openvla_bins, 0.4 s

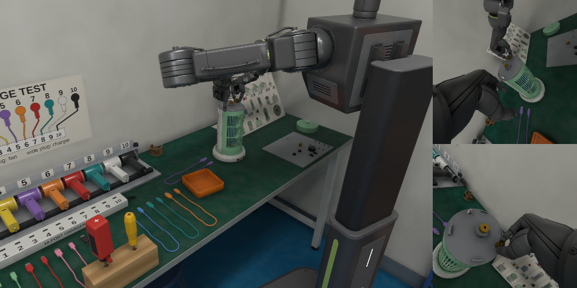R 89 -197 1465, -4 88 47, -84 -29 47, 4, tips 11 26 105, 14 48 106, 6 37 64, -8 35 56, -18 34 50. L 32 -145 1285, -1 87 48, -1 48 -87, 23, tips 13 -15 104, 13 -64 105, 6 -37 62, -8 -33 55, -18 -33 50. Base. Camera 1582, 2 -88 -48

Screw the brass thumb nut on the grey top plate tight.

128 128 128 128 128 128 35 126 119 129 128 137 129 128 128 128 128 128 128 128 128 128 128 128 128 128 128 128 74 128 128 128 128 128 128 128 128 128 128 128 128 128 128 128 128 128 128
